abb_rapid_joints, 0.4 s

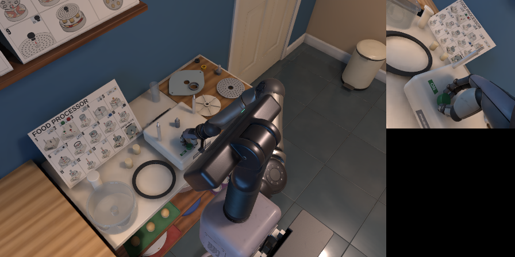R joints 121 55 11 109 6 15 -73, 467 -260 106, 1 0 -100, 97 26 1, 20, tips 13 21 104, 21 53 105, 5 54 105, -8 36 47. Torso joints 845. Base. Camera -84 297 1257, 42 -44 -80, -72 -69 0
MoveAbsJ [121.0,55.5,11.4,109.4,6.1,15.1,-73.4], vmax, fine, tool0;
g_MoveTo 19.6;
Set_thumb [12.6,21.4,104.2];
Set_index [21.3,53.1,105.4];
Set_middle [5.1,54.1,104.9];
Set_ring [-8.2,35.7,47.3];
Set_torso [844.8];
Set_base [0.0,0.0,0.0];

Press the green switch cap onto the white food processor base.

MoveAbsJ [116.8,56.3,14.4,107.5,4.3,15.4,-73.0], vmax, fine, tool0;
g_MoveTo 4.9;
Set_thumb [17.5,50.4,92.2];
Set_index [17.3,36.1,98.4];
Set_middle [4.1,40.6,98.4];
Set_ring [-8.2,35.0,48.0];
Set_base [0.0,0.2,0.0];
